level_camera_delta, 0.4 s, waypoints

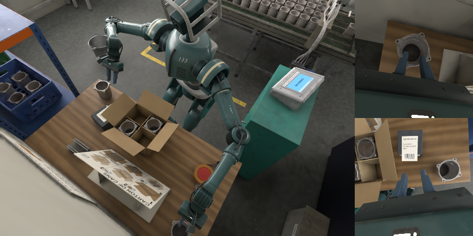R -339 849 766, -20 91 -37, -88 0 48, 32. L 73 959 37, -29 86 -42, -83 0 56, 28. Base. Camera 1099, 4 85 52, 100 -4 0

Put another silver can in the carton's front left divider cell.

R500500500 L488535482500501500500 B500500500
